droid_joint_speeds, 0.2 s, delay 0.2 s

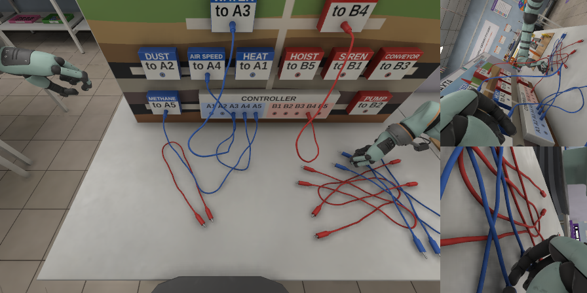R joints 58 72 -61 56 -78 107 -13, 510 -413 5, 35 36 -87, -72 70 0, 0, tips 15 30 90, 17 46 92, 5 37 60. L joints 44 66 4 100 145 -97 -27, 503 276 264, 30 -32 -90, -3 94 -35, 7, tips 14 -25 90, 15 -53 92, 5 -36 62. Torso joints 179. Base. Head 0 41. Camera 184 0 506, 60 0 -80, 0 -100 0

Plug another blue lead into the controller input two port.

[0.08, 0.22, 0.05, 0.26, 0.02, 0.08, 0.16, 1.00, 0.002, 0.005, -0.006, 0.000, 0.000, 0.000, 0.000, 0.000, -0.006, 0.00, 0.00, 0.00, 0.00, 0.00, 0.00, 0.00, 0.91, 0.000, 0.000, 0.000, 0.000, 0.000, 0.000, 0.000, 0.000, 0.000, 0.000, 0.000, 0.000, 0.00, 0.00, 0.00]
